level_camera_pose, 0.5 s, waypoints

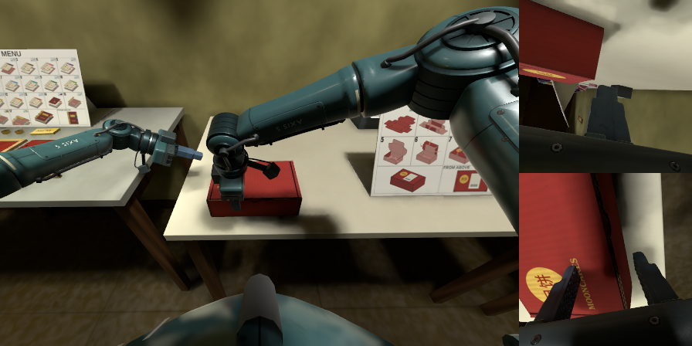R -58 374 332, -1 97 22, 1 22 -97, 60. L -192 359 480, 83 50 24, -27 -1 96, 0. Base. Head 0 42. Camera 457, 0 67 74, 100 0 0
R486594333499597522501522403060 L452590370583550524473499596000 B500500500 E500500

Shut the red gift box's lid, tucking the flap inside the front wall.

R486594333499598522501522402060 L452589370584549524471502596000
